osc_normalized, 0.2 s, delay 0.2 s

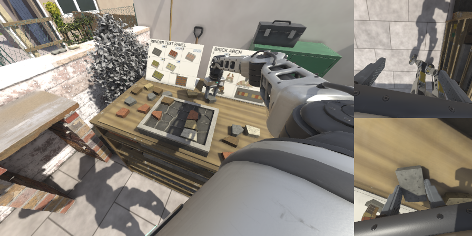R 465 -589 45, 0 0 -100, 34 94 0, 45. L 330 400 359, 0 0 -100, 33 -94 -1, 110. Base. Head -37 47. Camera 104 -48 498, 54 -41 -73, -60 -80 0

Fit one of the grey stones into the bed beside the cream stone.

[-0.068, 0.259, 0.190, -0.005, -0.002, 0.164, 0.36, 0.000, 0.000, 0.000, 0.000, 0.000, 0.000, -1.00, 0.000, 0.000, 0.000, 0.000, 0.000]
